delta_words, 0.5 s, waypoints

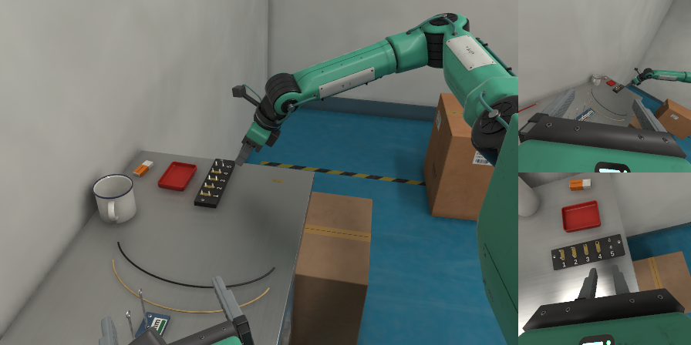R -40 692 1027, -46 88 12, 26 1 97, 28. L -98 430 346, -33 19 92, 93 -12 36, 110. Camera 759, 0 59 81, 100 0 0

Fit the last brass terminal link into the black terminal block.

R right 83 down 29 near 10 tipnear 1 cw 3 tipright 2 L left 1
